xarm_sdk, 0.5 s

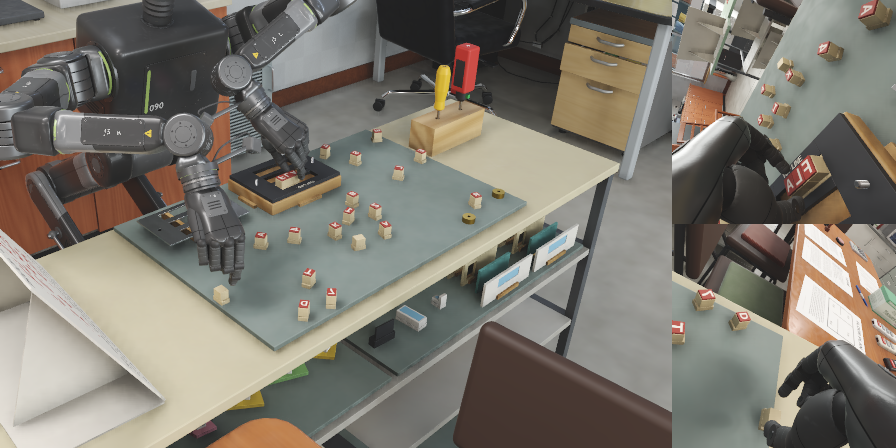R 665 -272 68, 0 0 -100, 97 -25 -1, 15, tips 15 26 124, 15 68 125, 7 43 74, -10 40 66, -22 39 59. L 478 38 70, 0 39 -92, -100 -4 -2, 14, tips 15 -26 125, 15 -68 126, 7 -44 65, -10 -42 58, -22 -40 52. Base. Camera 1498 -897 793, -59 62 -52, 70 71 4
right.set_servo_cartesian([664.8, -272.2, 67.9, -179.7, 0.0, 75.4])
right.set_gripper_position(131)
right.move_thumb(15.0, 26.1, 123.9)
right.move_index(14.8, 68.3, 125.3)
right.move_middle(6.6, 43.5, 73.6)
right.move_ring(-9.8, 39.9, 65.8)
right.move_little(-21.7, 39.1, 59.1)
left.set_servo_cartesian([477.6, 38.1, 70.2, -178.7, 23.0, -87.1])
left.set_gripper_position(128)
left.move_thumb(15.2, -26.4, 124.5)
left.move_index(14.7, -67.5, 125.8)
left.move_middle(6.9, -44.2, 65.3)
left.move_ring(-10.2, -42.5, 58.0)
left.move_little(-21.8, -40.2, 52.0)
base.move(0.0, 0.0, 0.0)

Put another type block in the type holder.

right.set_servo_cartesian([663.7, -286.4, 59.3, -180.1, 0.0, 90.0])
right.set_gripper_position(137)
right.move_thumb(15.1, 25.8, 123.9)
right.move_index(15.1, 67.6, 125.3)
right.move_middle(6.5, 43.7, 73.3)
right.move_ring(-9.8, 39.8, 65.8)
right.move_little(-21.4, 39.1, 58.9)
left.set_servo_cartesian([504.2, 17.6, 95.9, -179.2, 23.1, -94.8])
left.set_gripper_position(136)
left.move_thumb(15.3, -25.1, 124.5)
left.move_index(14.9, -67.6, 125.2)
left.move_middle(6.7, -43.3, 73.5)
left.move_ring(-10.2, -40.1, 65.4)
left.move_little(-21.4, -39.2, 58.6)
base.move(0.1, 0.0, 0.0)
